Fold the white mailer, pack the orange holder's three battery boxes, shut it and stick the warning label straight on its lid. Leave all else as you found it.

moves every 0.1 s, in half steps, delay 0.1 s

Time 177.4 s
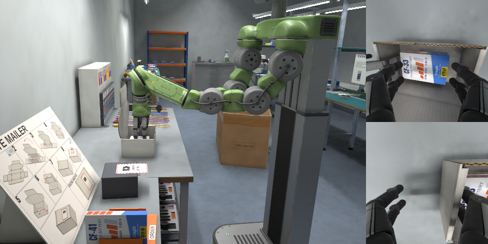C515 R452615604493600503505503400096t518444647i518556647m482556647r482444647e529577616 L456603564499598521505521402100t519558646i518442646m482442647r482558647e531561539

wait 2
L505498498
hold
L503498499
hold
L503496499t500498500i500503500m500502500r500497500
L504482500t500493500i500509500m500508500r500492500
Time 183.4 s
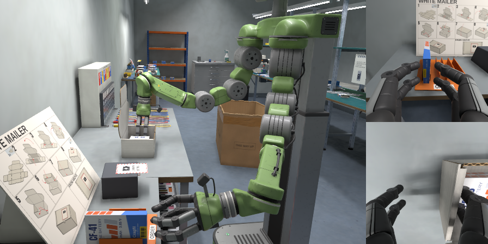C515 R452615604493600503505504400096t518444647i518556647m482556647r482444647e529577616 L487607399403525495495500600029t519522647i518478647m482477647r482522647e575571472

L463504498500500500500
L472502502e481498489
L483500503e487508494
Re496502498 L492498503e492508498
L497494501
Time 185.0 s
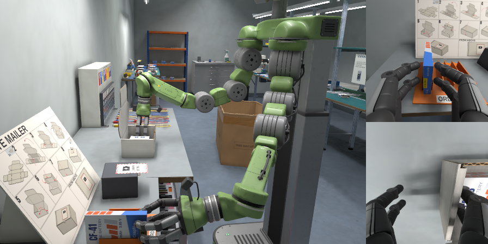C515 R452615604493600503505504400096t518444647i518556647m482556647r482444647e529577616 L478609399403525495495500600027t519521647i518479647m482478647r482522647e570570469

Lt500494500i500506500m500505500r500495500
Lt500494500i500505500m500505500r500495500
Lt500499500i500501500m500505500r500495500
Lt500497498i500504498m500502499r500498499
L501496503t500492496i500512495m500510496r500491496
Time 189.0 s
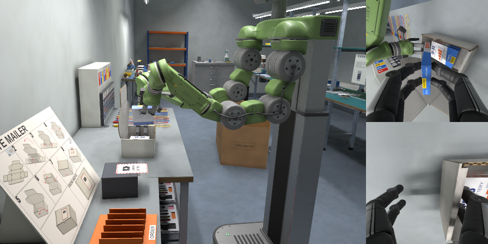C515 R452615604493600503505503400096t518444647i518556647m482556647r482444647e529577616 L463573551471567568507573432012t519513646i518485646m482486646r482514646e546570520

L500496509
hold
hold
hold
hold
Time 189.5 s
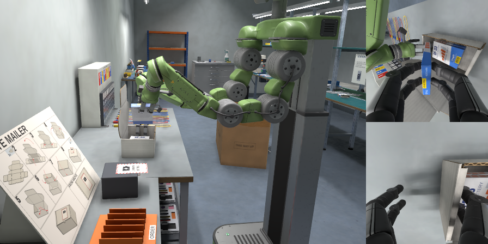C515 R452615604493600503505503400096t518444647i518556647m482556647r482444647e529577616 L462572555472569567504571429012t519513646i518485646m482486646r482514646e545569522

L501500498
hold
hold
hold
R502490501 L499510502502500501500
R502484501498500499500 L493526506506500501500
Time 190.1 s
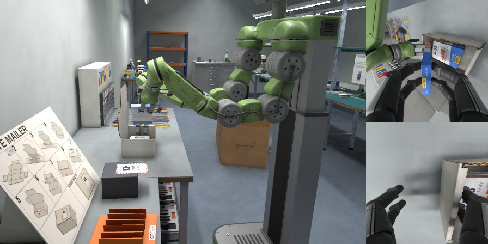C515 R452615604493600503505503400096t518444647i518556647m482556647r482444647e529577616 L461573555472569567504571429012t519513646i518485646m482486646r482514646e545569522

R502480501 L484550510511500501500
R502482501497500501500 L480566515515500501500
R502486501 L482564514513500502500
L490554513510500502500
L496540509508500502500
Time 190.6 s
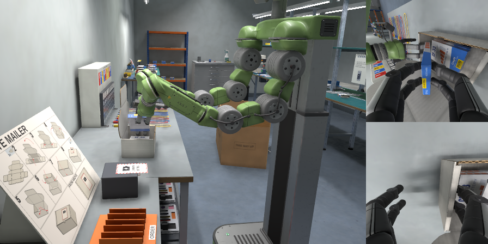C515 R452611604492600501505502400096t518444647i518556647m482556647r482444647e528575616 L457587558472562574503577437012t519513646i518485646m482486646r482514646e546577522

L500532509506500501500
L502522505
L503514504502498501500
hold
hold
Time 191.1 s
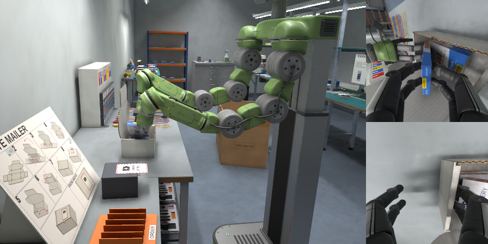C515 R452611604492600501505502400096t518444647i518556647m482556647r482444647e528575616 L456594560472558576503580440012t519513646i518485646m482486646r482514646e547580522

L502500501
hold
L503498504498502499500t500489496i500516494m500515494r500486495
L501496507488504497500t500496498i500506498m500505498r500495498
L500496513477506493500t500501500i500499500m500499500r500501500
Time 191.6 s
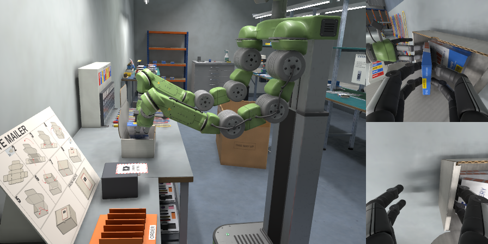C515 R452611604492600501505502400096t518444647i518556647m482556647r482444647e528575616 L456594560472559576503580440012t519513647i518485646m482486646r482514646e547580522

L499500515471508491500t500501500i500499500r500501500
L501508516469508490500t500501500i500498500m500498500r500501500
L499510515469508490500t500502500i500498500m500498500r500501500
Ri500503499 L499512517469506490500t500506499i500495499m500494500r500505499
L499516517469506490500t500512500i500488500m500489501r500512500
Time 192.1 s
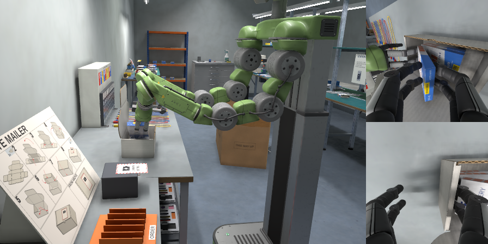C515 R452611604493600501505502400095t518444647i518555647m482556647r482444647e528575616 L456596563482577561504563422018t519516647i518482647m482483646r482517647e541573527

L501520516470506488500t500515500i500485500m500484501r500520500
L502526510470506488500t500517500i500483500m500482500r500525499
L501532503469504490500t500519500i500482500m500481500r500520500
Ri500500501 L499534502469504490500t500521499i500482500m500481500r500516500
L501534503472502489500t500521499i500481500m500481500r500514501
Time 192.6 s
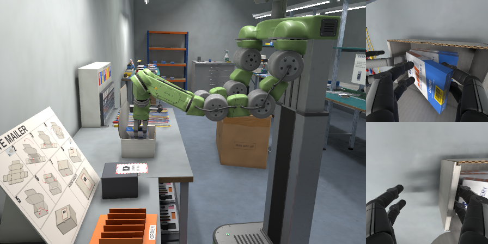C515 R452611604492600501505502400097t518444647i518557646m482556647r482444647e528575616 L456603566493592538505539408059t519538647i518463647m482463647r482542646e534566534

Ri500499501 L503522499477502493500t500519499i500485500m500485500r500512500
Ri500499500 L503510495483500499500t500510500
L502500490491500500500
L504498491t500497501r500501500
L503488493
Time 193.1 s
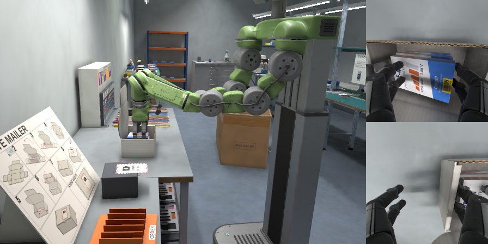C515 R452611604492600501505502400096t518444647i518556647m482556647r482444647e528575616 L455608565499598521505521402103t519562646i518443647m482443647r482558646e531563539

L504478495t500497500
L503456499
L504440502
L503454504
hold
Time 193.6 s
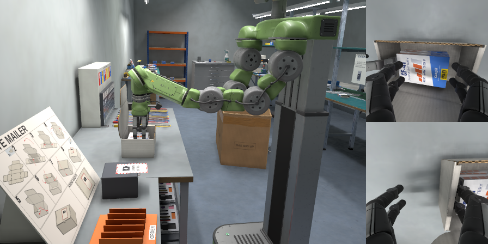C515 R452611604493600501505502400096t518444647i518556647m482556647r482444647e528575616 L456600564499598521505521402100t519558647i518442647m482443647r482558647e531559539

hold
L501498498
R503496499t500502500i500498500m500498500r500502500 L503494499t500497500i500502500m500501500r500497500
R504486500t500508500i500492500m500492500r500508500 L507482499t500492500i500508500m500507500r500492500
R506472501t500512500i500489500m500489500r500511500 L512468497499502502500t500488500i500511500m500511500r500488500e502496501
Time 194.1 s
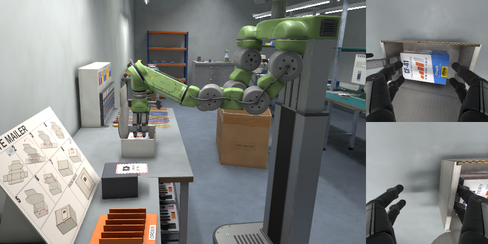C515 R452611604493600501505502400096t518444647i518556647m482556647r482444647e528575616 L456598564499598521505521402099t519558646i518443647m482443647r482558647e530557539

R508456502500498500500i500489500m500489500r500512500 L520454481497512505500i500511500m500511500r500488500
R513446502500496500500t500506500i500502500m500502500r500512500 L527448462496522509500t500494500i500511500m500511500r500488500
R514436504501492503500t500503500r500512500e498480499 L530452450493528510500t500496500i500512500m500511500r500488500e526476479
R515432505501486503500t500504500i500505500m500505500r500512500 L528458445492532512500t500496500i500512500m500511500r500488500
R516440508500480504500t500506500r500505500 L527464444494534513500t500494500i500512500m500512500r500489500
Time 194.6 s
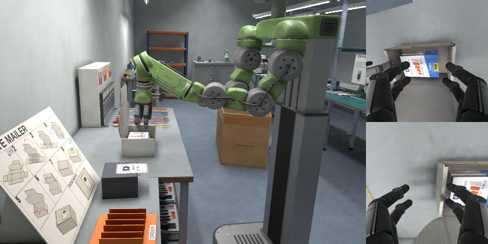C515 R454600605492600501508502400077t518457647i518550647m482550647r482461647e528570616 L460587557495598518490518402071t519545647i518458647m482458647r482541647e535554537

R519454511500474504500t500509500r500505500 L527466444495534511500t500492500i500505500m500505500r500495500
R520456514501466507500t500501500i500499500m500499500r500502500 L527464444493532510500t500488500i500504500m500506500r500496500
R521454517501462507500t500504499i500491500m500491500r500509498 L524466445492532512500t500497500i500505499m500505499r500495499
R520454518500458509500t500503500i500499500m500499500r500502500 L520468448492532512500t500494499i500513497m500514497r500487497
R517456519502456510500t500505500i500495500m500495500 L513470449494534513500t500497500i500501500m500501500r500499500
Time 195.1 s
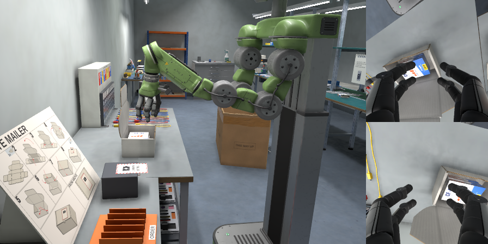C515 R458586608486599499534504406071t518463647i518550647m482550647r482469647e534562619 L466578543489598515460510409048t519533647i518469647m482469647r482530646e542552531

R510458520502458510500t500505500i500492500m500492500 L505476452494534513500t500494499i500504499m500504499r500497499
R504462520500458509500i500489500m500489500 L495482454492532512500t500498500i500494501m500494501r500506501
R496468518500458509500i500488500m500488500 L485486457492532512500r500504501
R487474518502458510500i500489500m500489500 L474490461494532513500t500501501
R474480517502458510500t500506499i500494499m500494499r500508498 L466494464494532513500
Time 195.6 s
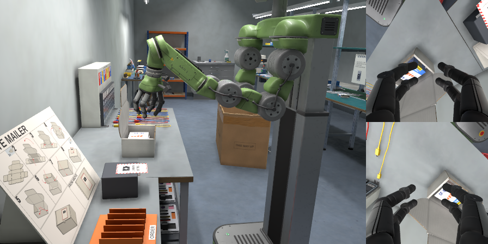C515 R459575613478597492570509429050t518470646i518537647m482536647r482470647e537556623 L465572529482597514431497427042t519529646i518471646m482471646r482529646e542552524

R465484517500458509500t501500500i500498500m500498500r500500499 L461496466493532514500
R462490515500462509500t500501500i500497500m500497500r500501500 L458500467493532514500
R465492514500468509500t500497501i500498500m500498500r500496501 L459500470494530513500
R472494511501474507500 L469500476495522511500
R480494508499482506500 L483498485497514507500
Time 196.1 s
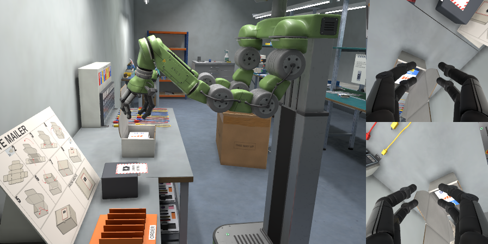C515 R450572617476596485588515454043t518471646i518531647m482531647r482472646e531554626 L455572521476596515416486448044t519530647i518470646m482470646r482529647e534555520

R494496504500490504500 L494498493498506504500
Re513468502 Le519466502
Re514468498 Le535444506
R503498499 L504498500499500502500
L503498499
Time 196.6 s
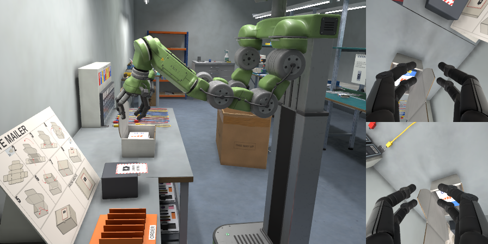C515 R447572618475595483591517463044t518470647i518530647m482530647r482470647e529553627 L452572519474595515413483454044t519530647i518470646m482470646r482530647e536549519

hold
hold
hold
hold
R504498500
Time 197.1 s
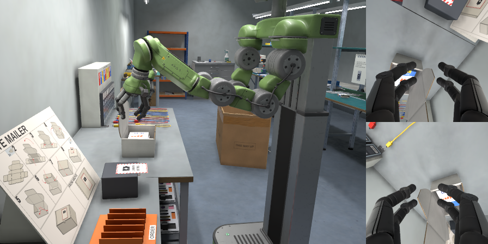C515 R447572618475595483591517463044t518470647i518530647m482530647r482470647e529553627 L452572519473595515413483454044t519530647i518470646m482470646r482530647e536549520

hold
hold
hold
R497498496500494500500 L496500503500506500500
R491500496500488500500 L490500506500512500500
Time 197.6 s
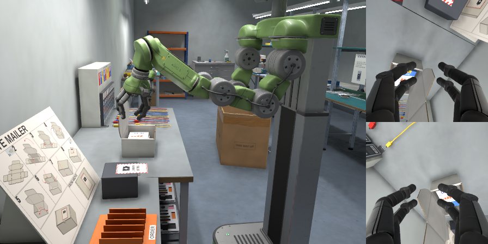C515 R447572618475595483591517463044t518470647i518530647m482530647r482470647e529553627 L452572519473595515413483454044t519530647i518470646m482470646r482530647e536549520

R482502491498480499500 L480500510500522500500
R472502489498472499500 L471502515500530500500
R468502487500466500500 L467504518501534498500
R467504485500464500500 L466506519501536498500
R469508476500466500500 L466508524502536501500
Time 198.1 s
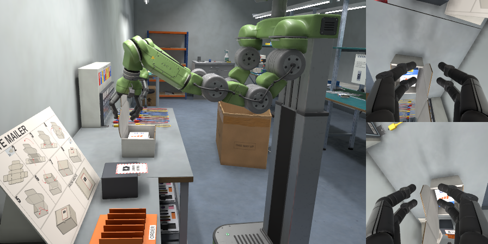C515 R441573615481595477598516486044t518470647i518530647m482530647r482470647e522549628 L445573523479596521404484477044t519530647i518470646m482470646r482530647e529545519

R473512469500468500500 L470512530502532501500
R484520464500478500500 L482520538499522502500
R497524461499488502500 L492524540499510502500
R504520469 L500520533
R506512478 L505512522
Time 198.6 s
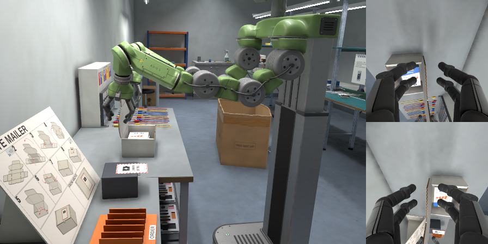C515 R435578606487595473599515506044t518470647i518530647m482530647r482470647e516546625 L438578532484596525401485497044t519530647i518470646m482470646r482530647e522542522

R505504489 L504506511
hold
L503498499
hold
Rt500504500i500497500m500497500r500503500 Lt500497500i500502500m500503500r500497500
Rt500506500i500495500m500495500r500505500 Lt500495500i500504500m500505500r500495500
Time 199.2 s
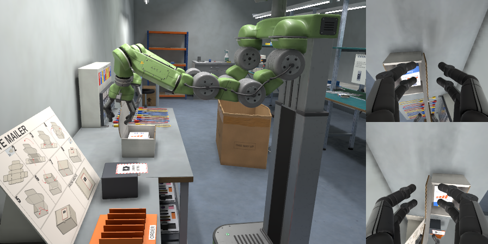C515 R435579604486595473599516506044t518470647i518530647m482530647r482470647e516548624 L439580534484595525401484497044t519530647i518470646m482470646r482530647e522544523

Ri500495500m500495500r500505500 Lt500495500
Rt500506500i500495500m500495500r500505500 Lt500495500i500504500m500505500r500495500
Rt500506500i500495500m500495500r500505500 Lt500495500i500504500m500505500r500495500
Rt500506500i500495500m500495500r500505500 Lt500495500i500504500m500505500r500495500
Rt500506500i500495500m500495500r500505500 Lt500495500i500504500m500505500r500495500
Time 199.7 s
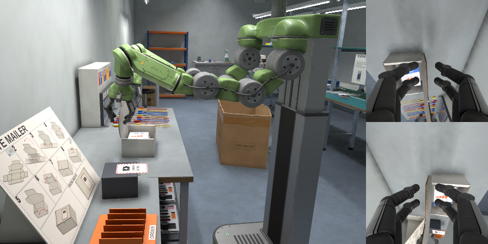C515 R436579604486595473599516506029t518479647i518524647m482524647r482477647e516548624 L439579534484595525401484497032t519523647i518475646m482477646r482523646e522544523

Rt500506500i500495500m500495500r500505500 Lt500495500i500504500m500505500r500495500
Rt500506500i500495500m500495500r500505500 Lt500495500i500504500m500505500r500495500
Rt500506500i500495500m500495500r500505500 Lt500495500i500504500m500505500r500495500
Rt500506500i500495500m500495500r500505500 Lt500495500i500504500m500505500r500495500
Rt500506500i500495500m500495500r500505500 Lt500495500i500504500m500505500r500495500
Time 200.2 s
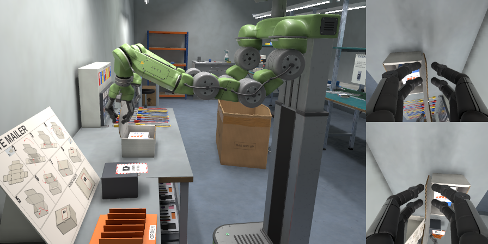C515 R436579604486595473599516506012t518488647i518517647m482516647r482484647e516548624 L439579534484595525401484497018t519515647i518481646m482484646r482516647e522544523

Rt500506500i500495500m500495500r500505500 Lt500495500i500504500m500505500r500495500
Ri500495500m500495500r500505500 Lt500495500i500504500m500505500r500495500
Ri500495500m500495500r500505500 Lt500495500i500504500m500505500r500495500
Rt500501499i500500499m500495500r500505500 Lt500495500i500504500m500505500r500495500
Rm500495500r500505500 Li500504501m500499500r500495500
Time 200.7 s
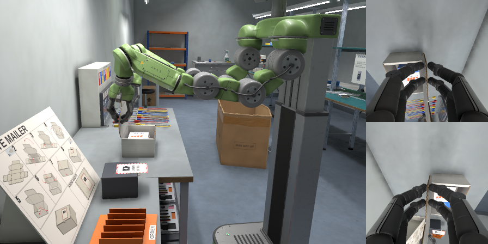C515 R436579604486595473599516506001t518494648i518511647m482509647r482491647e516548624 L439579534484595525401484497005t519507647i518486646m482490647r482509647e522544523

Rt500506498i500494498m500496498r500505498 Lt500499500i500504501r500499500
Rt500509496i500488496m500491495r500509495 Lt500498499i500502499m500504498r500497499
Rt500511495i500484494m500487493r500513493 Lt500494497i500507496m500510496r500492496
Lt500491495i500511494m500515494r500487493
Lt500490495i500512494m500515494r500486493
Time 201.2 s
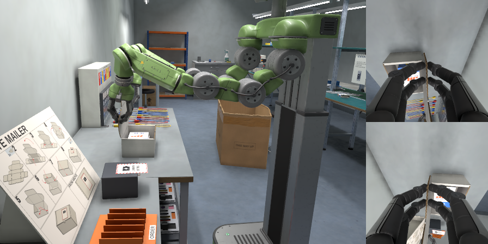C515 R436579604486595473599516506000t518496647i518510646m482508646r482493646e516548624 L439579534484595525401484497000t519505647i518489647m482491647r482507647e522543523

Ri500486494
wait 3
R504498500500502500500
R506498501500506500500 L506496501500494500500
R509498500500514500500 L511496501500486500500
R514498498499524502500 L517498501499476502500
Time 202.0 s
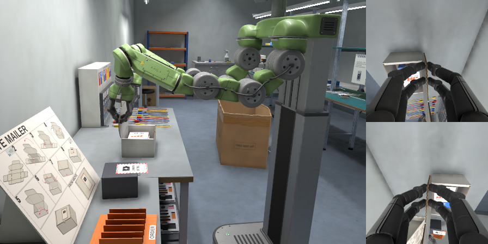C515 R436579604486595474599516504000t518496647i518510646m482508646r482493646e516549624 L439579534484595525401484495000t519504646i518490646m482492646r482506646e523544523

R519498498501532503500 L519498502499468502500
R521498497502538501500 L520498505499462502500
R520498496500540500500 L519498507500462500500
R518500495498538499500 L519498507500462500500
R517500493498538499500 L518500509501460498500
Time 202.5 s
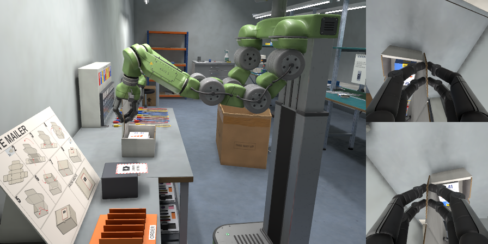C515 R439579604478595479595517475000t518496647i518510646m482508646r482494646e522555622 L442579534476595519407483468000t519504646i518490646m482492647r482506646e529550526

R518500491499540497500 L517500510501460498500
R518498491499540497500 L517498510501462498500
R516498490499538497500 L515498511504462497500
R514498489497538496500 L515498511504462497500
R514498489495538496500 L514498513504462495500
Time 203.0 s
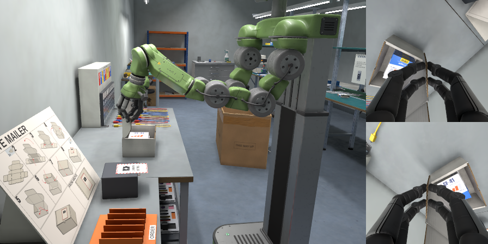C515 R443579602473595487581515443000t518496647i518509646m482508646r482493646e526559619 L446579536472595511424485437000t519504646i518490646m482492647r482506646e534552529

R512498488495538496500 L512498512504462495500
R512498488495538496500 L511500514504462495500
R510498487495538496500 L511500514504462497500
R510498487495538496500 L508498515506462496500
R509498486495538497500 L506498516506462496500
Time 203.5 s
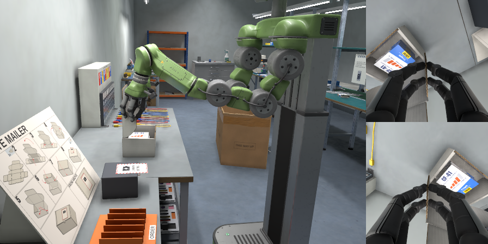C515 R446579599473596493557510418000t518496647i518509646m482508646r482493646e527561616 L449579539472596504451490414000t519504646i518490646m482492647r482506646e536552532

R509498486495538497500 L507498514506462496500
R509498486495538497500 L507498514505462498500
R507498486493538497500 L506498516507462499500
R506498487492538498500e494498495 L506498516507462499500e496498509
R507500486494538499500 L507498514507462499500
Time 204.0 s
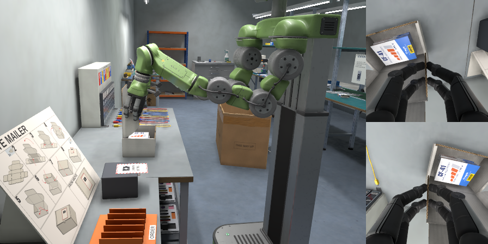C515 R447579596474597497525504403000t518496647i518510646m482508646r482494646e526561613 L450579543473596500484496401000t519504646i518490646m482492647r482506646e537549535

R507500486495538502500 L507498514506462501500
R509502486495536506500 L507500514504462506500
R513504486497534512500 L511504514501466512500
R524510491497522521500e546536497 L522510510500478522500
R532518498498510532500i500487495m500486493r500510495e570560507 L532516507500492533500e532534502
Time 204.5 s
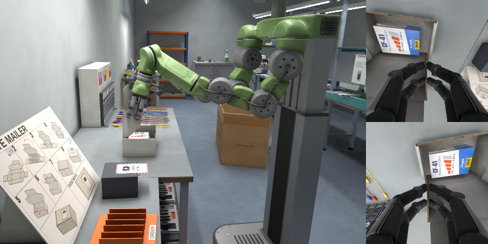C515 R449580592470595502491499400000t518496647i518510646m482508646r482494646e528564610 L451580546470595495518500402000t519504646i518490646m482492647r482506646e540551538

R537522502500500538500 L539520503498502537500
R536526504500494538500 L538524500496506540500
R531528506502492538500 L532526498496508540500
R528530507502492538500 L528530498495508538500
R526534506503492539500 L525532499494508537500
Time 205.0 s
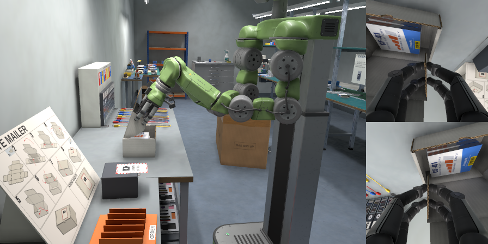C515 R456585592441581501491495401000t518496647i518510647m482508646r482494646e548583613 L458585547441580494517505402000t519504646i518490646m482492647r482506646e562570536

R522536506503492539500 L523534498494508537500t500492496m500515493r500487494
R520536505503492539500 L521536497494508537500
R520536505503492537500 L519536498492508536500
R514528504503494530500 L514528498493506528500
R510518502501496521500 L510518498496504518500
